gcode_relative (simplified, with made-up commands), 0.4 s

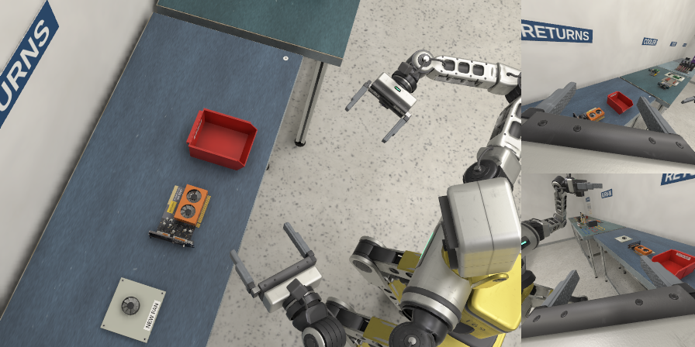R 369 -214 218, 18 97 -17, 98 -16 13, 110. L 418 238 382, 87 -47 -14, -48 -87 -10, 110. Base. Camera 325 513 1377, 16 -37 -92, -85 -52 6

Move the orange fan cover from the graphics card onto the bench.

M100 (base) 48.5 1.5 3.9
